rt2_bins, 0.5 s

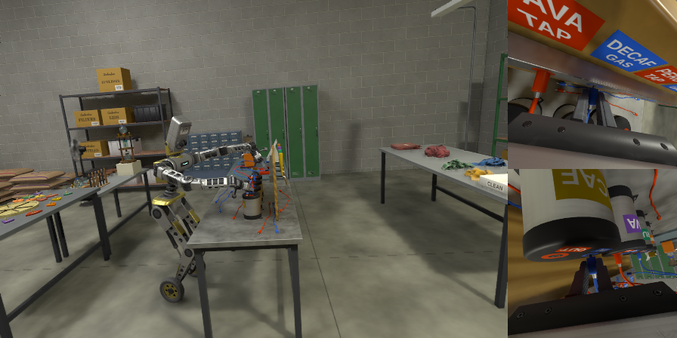R 664 -77 929, 30 82 -49, -94 34 -1, 15. L 723 125 1032, 56 -15 -81, 25 -91 33, 15. Base. Camera 1360 -1930 1500, -33 92 -21, 94 32 -7

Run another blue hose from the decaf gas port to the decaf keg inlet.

0 130 129 136 131 124 127 254 124 124 127 127 131 126 254 128 128 128
